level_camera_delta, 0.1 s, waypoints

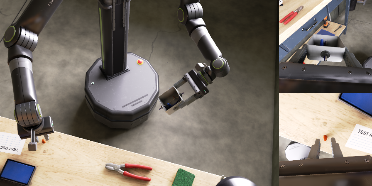R -290 1076 412, -1 100 0, -97 -1 -26, 26. L 226 1072 602, -77 50 -41, -32 25 91, 85. Camera 1117, 6 87 50, 100 -7 0

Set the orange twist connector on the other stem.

R500508500500501500500 L500500501499500499490
